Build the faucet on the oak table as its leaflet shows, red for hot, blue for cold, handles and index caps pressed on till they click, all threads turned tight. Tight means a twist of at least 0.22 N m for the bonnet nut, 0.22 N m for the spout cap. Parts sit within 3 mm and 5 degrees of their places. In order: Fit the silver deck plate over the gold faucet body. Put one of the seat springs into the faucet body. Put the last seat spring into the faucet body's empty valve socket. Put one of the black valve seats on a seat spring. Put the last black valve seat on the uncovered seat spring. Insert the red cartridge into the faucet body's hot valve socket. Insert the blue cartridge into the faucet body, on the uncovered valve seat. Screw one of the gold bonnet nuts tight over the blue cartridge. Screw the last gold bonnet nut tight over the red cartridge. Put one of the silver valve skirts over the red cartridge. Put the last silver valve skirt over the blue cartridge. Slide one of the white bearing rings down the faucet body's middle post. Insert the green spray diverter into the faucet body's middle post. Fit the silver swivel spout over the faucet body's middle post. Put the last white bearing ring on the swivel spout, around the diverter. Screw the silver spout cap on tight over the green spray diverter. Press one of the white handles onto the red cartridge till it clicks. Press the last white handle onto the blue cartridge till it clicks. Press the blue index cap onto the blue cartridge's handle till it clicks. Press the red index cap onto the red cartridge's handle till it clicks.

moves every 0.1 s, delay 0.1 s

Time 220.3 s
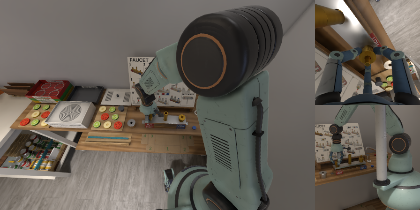C556 R480650329499600500404500474034t500476646i522512646m479514646e517523285

R500500501500554500500i473488485m524482485
R500500501500554499500
R500500501500554499500
R500500501500553500500
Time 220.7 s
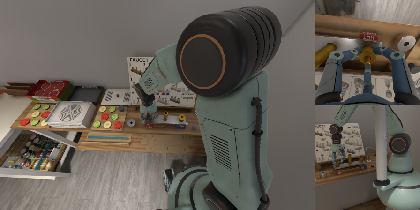C556 R480650329500600500415500552034t500476646i522512646m478513646e517523285

R501500501500554500500
R501500501500553500500
R501500501500554500500
R501500501500554500500
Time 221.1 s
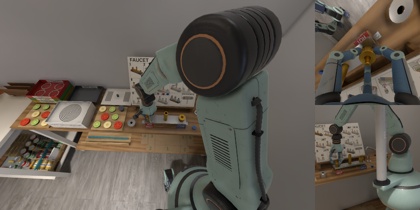C556 R480650329500600500479500598034t500476646i522512646m478513646e518523285

R501500501500553499500
R501500501500554499500
R501500501500554500500
R501500500500554500500
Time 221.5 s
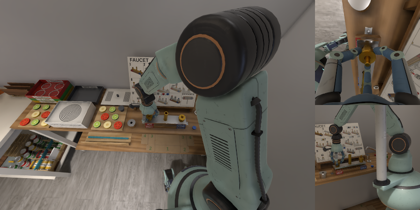C556 R480651329500600500556500583034t500475646i522512645m478513646e517523285

R501500500500553499500
R501500500500553499500i474489486m524482485
R501500500500553500500
R501500500500554500500
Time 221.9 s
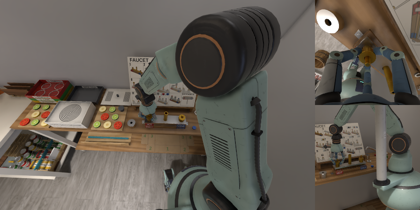C556 R480651329500600500599500517034t500476646i521512645m478512646e517523285

R501500500500552499500
R501500500500545499500
R500500500500535500500
R500499500500520500500
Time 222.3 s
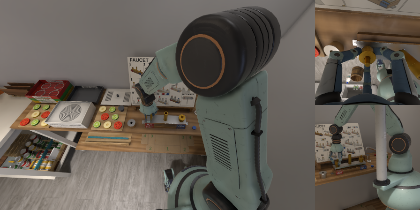C556 R480651329500600500585500448034t500476646i521512645m477512646e517523285

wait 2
R500500500500500500500
Ri475487486
Rt500511496i487493494m514491494
Rt500499500i499500500m501500500
Rt500498500i502501500m498501500
Rt500496500i503502500m497501500
R500500500t500497500i503502500m497501500
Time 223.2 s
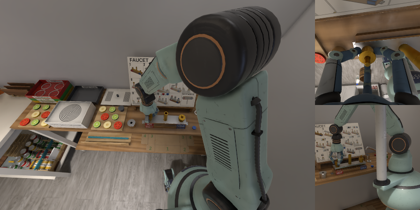C556 R480651330500600500579500438038t500474646i522513646m476513647e517523285

hold
Rt500498500m499501500
Rt500498500i502501501m499501500
R500500500500492500500
R500500500500479500500
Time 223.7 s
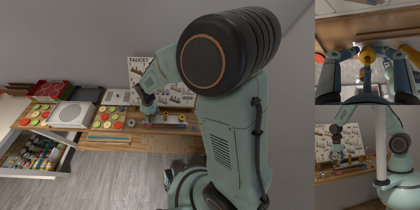C556 R480651330500600500579500438044t500470646i525515646m473515647e517523285

R500500500500466500500i501500500m500501500
R500500500500454500500
R500500500500448501500
R500500500500447501500
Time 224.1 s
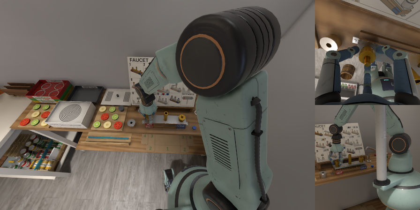C556 R480651330500600500598500482046t500469646i527516647m473516647e517523285

R500500500500446500500
R500500500500446500500
R500500500500446501500
R500500500500446501500
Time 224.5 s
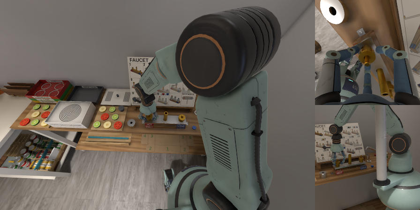C556 R480651329500600500581500558046t500469646i527516647m473516647e517523285

R500500500500447500500
R500500500500447500500
R500500500500446500500
R500500500500447500500
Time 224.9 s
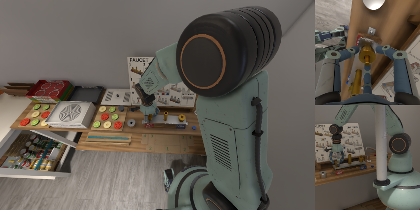C556 R480651329500600500513500599046t500469646i527516647m473516647e517523285

R500500500500447500500
R500500500499446500500
R500500500499447500500
R500500500500447501500
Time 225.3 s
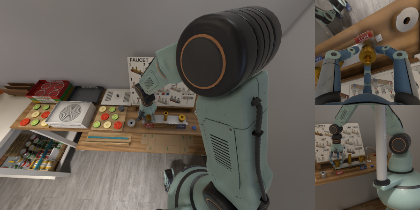C556 R480650329500600500438500578046t500469646i527516647m473516647e517523285

R500500500500447501500
R500500500500447500500
R500500500500446500500
R500500500500447500500
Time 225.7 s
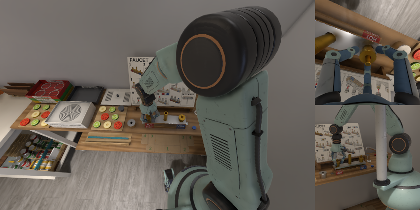C556 R480651329500600500400500509046t500469646i527516647m473516647e517523285

R500500500500446501500
R500500500500446501500
R500500500500447500500
R500500500500446500500
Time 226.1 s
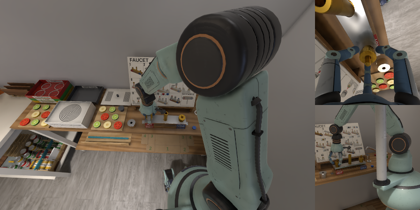C556 R480651329499600500424499435046t500469646i527516647m473516647e517523285

R500500500500446500500
R500500500500446501500
R500500500500451501500
R500500500500459500500
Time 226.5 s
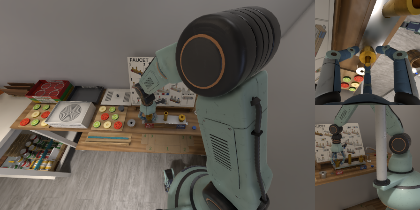C556 R480651329500600500496500400046t500469646i527516647m473516647e517523285

R500500500500471500500
hold
R500500500500498500500
hold
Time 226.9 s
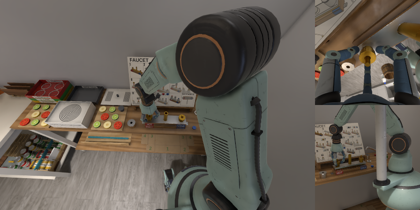C556 R480651329500600500538500407046t500469646i527516647m473516647e517523285

hold
Rt500505500i496497500m505497500
hold
Rt500505500i496498500m505497500
Rt500505500i495498500m501499500
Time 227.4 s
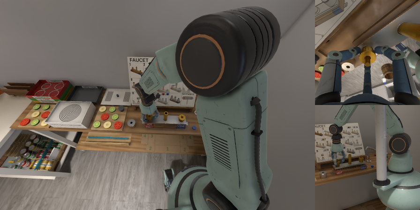C556 R480651329500600500537500407039t500473646i524513647m476514647e517523285

Rt500501500i498499500m503499499
Rt500508497i489494495m513493495
Rt500514493i481489490m521488489
Rt500515493i481489490
R501500500500507500500t500514494
R501499500500520500500
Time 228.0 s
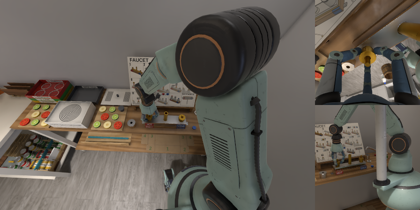C556 R480651329500600500537500407034t500475646i522513646m478513646e517523285

R500499500500534500500t500515494i480490491m520488490
R500500500500546500500t500517493i478488489m523486488
R500499500500553499500t500514494i481491491m519488490
R500499500500553499500t500516493i479489489m521486489
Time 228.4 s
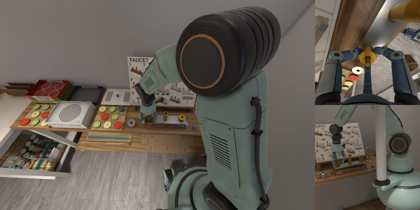C556 R480651329499600500490500400034t500476646i522512646m478513646e517523285

R500500500500554499500t500518492i476488487m523485487
R500499500500554500500t500520491i474486485m526484485
R500499500500553500500
R500500500500553499500i473487485m525484485
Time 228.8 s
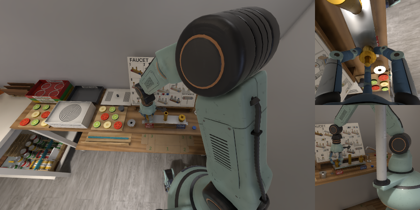C556 R480651329500600500421499438034t500476646i522512646m479513646e517523285

R500499500500554499500
R500499500500553500500
R500500500500554500500
R500499500500554499500
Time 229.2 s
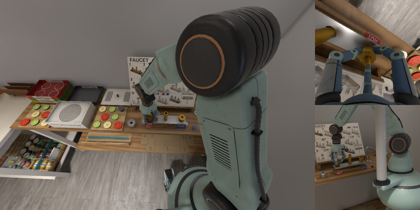C556 R480651329500600500401500513034t500476646i522511646m479513646e517523285

R500499501500554499500
R500500501500553500500
R500499500500554500500i473488485m524483485
R500499501500554500500
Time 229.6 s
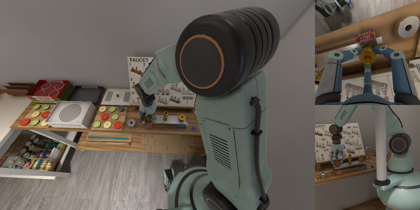C556 R480651329500600500442500581034t500475646i523511646m479513646e517523286

R500500501500553499500
R501499500500553499500
R501499500500554500500
R501500501500553500500
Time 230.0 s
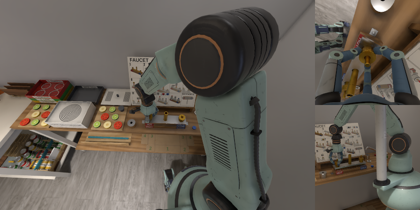C556 R480651329500600500519500598034t500475646i522512646m479512646e517523286

R501499501500553499500
R501499500500554499500
R501500500500553500500
R501499500500554500500
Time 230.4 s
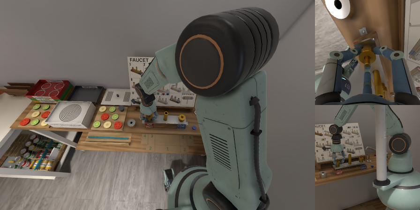C556 R480651329500600500584500555034t500475646i522511646m478512646e517523286

R500499500500553499500
R500500500500553499500
R501499500500549499500
R501499500500541499500
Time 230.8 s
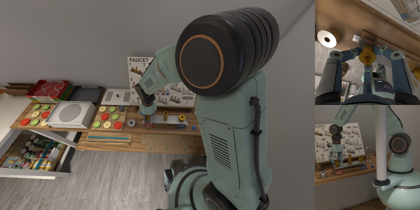C556 R480651329499600500597500477034t500475646i522512646m478512646e517523286

R500500500500527500500
R500499500500513500500
Rt500515493i481492491m518488490
Rt500515494i482493492m517488491
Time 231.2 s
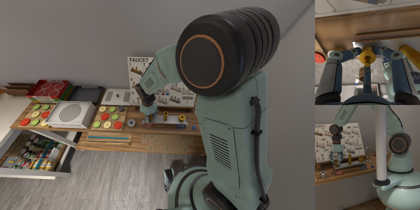C556 R480651329499600500579500439034t500475646i522512646m478512646e517523286

hold
Ri482492492m518488491
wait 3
Rt500507497i491495496m510494496
Rt500499500i499500500m501500500
Rt500498500i502501500m498501500
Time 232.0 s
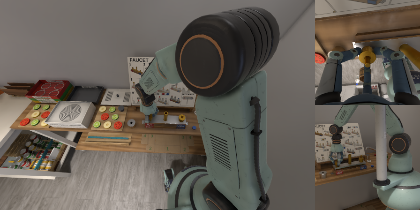C556 R480651329500600500579500439036t500474646i522513646m477513647e517523286

Rt500496500i503502500m497502500
Ri503502500m497502500
hold
Rt500498500i502501500m498501500
hold
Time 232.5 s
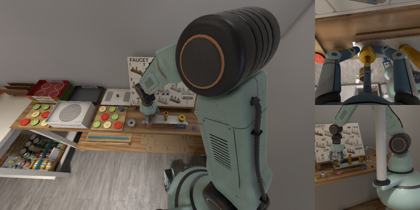C556 R480651329500600500579500439044t500470646i526515646m473515647e517523285

R500500500500492500500i501501500
R500500500500479500500
R500500500500465500500
R500500500500454501500
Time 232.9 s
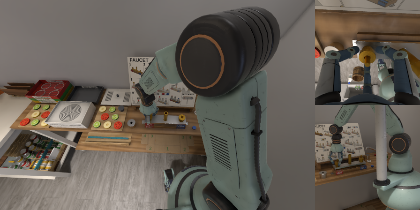C556 R480651329500600500590500457046t500469646i527516646m473515647e517523285

R500500500500449501500
R501499500500446500500
R500500500500446500500
R500500500500447501500
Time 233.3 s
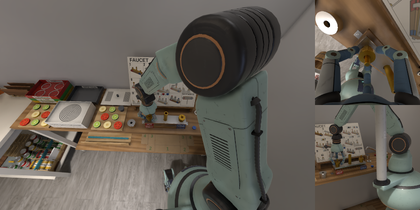C556 R480651329500600500595500533046t500469646i527516646m473515647e517523285

R500500500500447501500
R500500500500446500500
R500500500500445500500
R500500500500446501500
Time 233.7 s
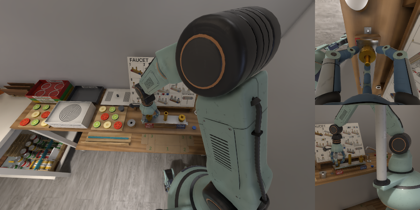C556 R480651329500600500542500591046t500469646i527516646m472515647e517523285

R500500500500447501500
R500500500500447500500
R500500500500446500500
R500500500500446500500
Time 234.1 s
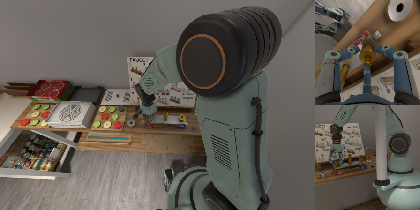C556 R480651329500600500463500593046t500469646i527516646m472515647e517523285

R500500500500447500500
R500500500500447500500
R500500500500446500500
R500500500500446500500
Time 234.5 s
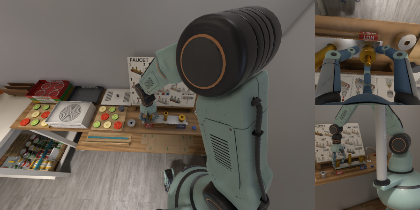C556 R480651329500600500407500537046t500469646i527516646m472515647e517523285

R500500500499446500500
R500500500499447500500
R500500500500452501500
R500500500500459501500
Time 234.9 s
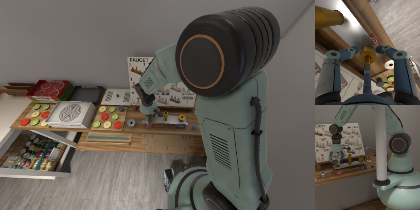C556 R480651329500600500409500459046t500469646i527516646m472515647e517523285

R500500500500471500500
hold
R500500500500498500500
hold
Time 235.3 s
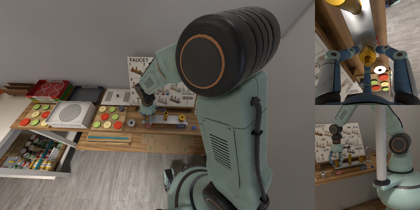C556 R480651329500600500428500431046t500469646i527516646m472515647e517523285

hold
Rt500504500i496498500m505498499
hold
Rt500504500i496498500m505498500
Rt500504500i496498500m504498500
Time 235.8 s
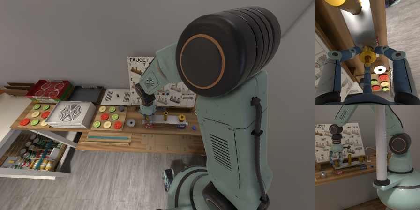C556 R480651329500600500428500431039t500472646i524514646m476514646e517523285

Rt500504500i496497500m499500500
Rt500499500i500499500m501499500
Rt500507497i490494495m511494495
Rt500514494i482490491m520489491
R500500500500507500500t500515494i481489490m521488490
R500500500500521500500i482490491m519489491
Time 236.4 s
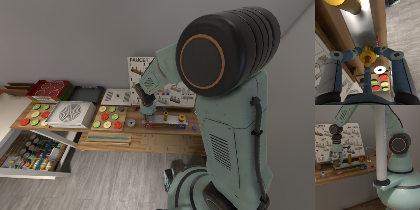C556 R480651329500600500427500432034t500475646i522512646m478513646e517523285

R500500500500535500500
R500499500500546500500
R500499500500551499500i481491491
R500500500500553499500t500516493i478489489m521487489
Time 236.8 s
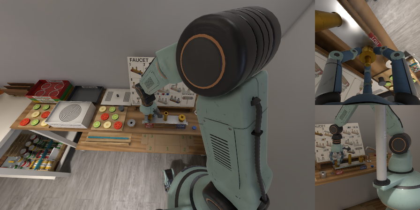C556 R480651329499600500402499482034t500476646i522512646m478513646e517523285

R500500500500554500500t500518492i476488487m523486487
R500500500500555500500t500520491i474487485m525484485
R500500500500554499500
R500499501500553499500
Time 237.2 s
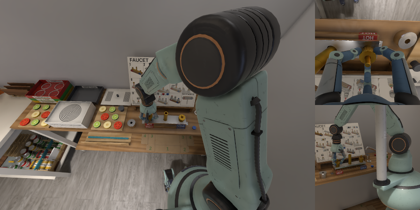C556 R480651329500600500419500559033t500476646i522512646m478513646e517523285

R500499501500553500500
R501500501500552500500t500517492i476488488m523486488
R501499501500547500500t500520491i474487486m525485486
R500499500500539500500m524484486
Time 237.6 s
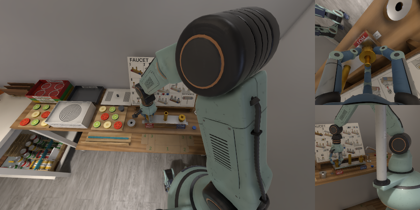C556 R480651329500600500484500599033t500476646i523511646m479513646e517523286

R500500500500533499500i471490485
R500499501500531499500m521482486
R500499501500531500500
R500500501501531500500i469494485m519479486
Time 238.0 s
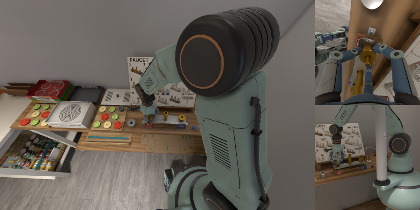C556 R480651329500600499533501594034t500475646i525508646m482516646e517523286

R500500501500531500500t500521490i468496485m518477486
R501499500500531500500i469500486m517473486
R502499499500528499500i469504487m516470485
R502499499500524499500i469506487m514467485
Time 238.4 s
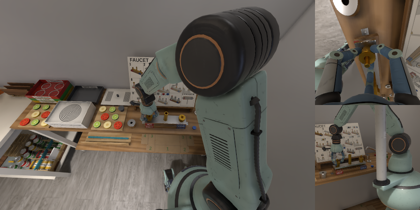C556 R480651329499600500570501571033t500475646i523502645m484521645e517523285

R502499499500517500500i469508487m513465485
R503499499500509500500i469509487m513463484
Rt501521490i475501489m513464484
Ri482494491
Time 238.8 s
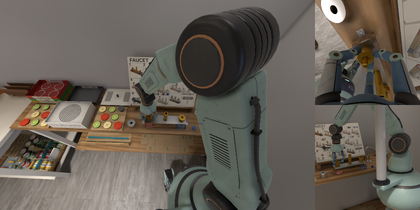C556 R480651330499600500583501556033t500473646i510518643m484519646e517523285

Rt501523489i492487494
R500500496500504499500i499484497
R500500496500510499500t500524489i500483498
R499500496500516500500i499482497m515471485
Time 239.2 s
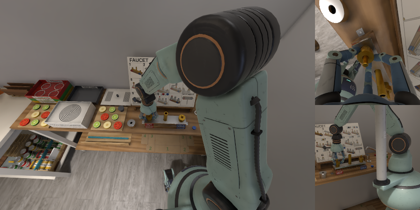C556 R480651330500600500586500552033t500472647i507520642m479512646e517523285

R498500497499521500500t500525489i496481495m517475485
R498500498499522500500
R498501500500520500500t500526487i490478491m522489488
R499500501500514500500t500524488i486474489m520502494
